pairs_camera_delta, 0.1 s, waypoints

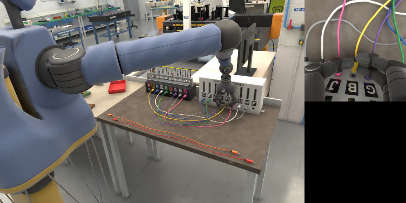R 464 28 1419, 14 85 51, -87 -14 48, 3, tips 0 -14 160, 15 10 160, -15 13 161. Base. Camera 779, -10 -88 -47

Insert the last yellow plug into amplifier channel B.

position x=+2 y=+1 z=+3 rotation rx=+0.3 ry=+0.5 rz=+0.2 grip=-3 thumb thumb_x=+0 thumb_y=+20 thumb_z=-14 index index_x=+0 index_y=-15 index_z=-9 middle middle_x=+0 middle_y=-19 middle_z=-11 | base forward=+0 left=+0 turn_left=+0.0
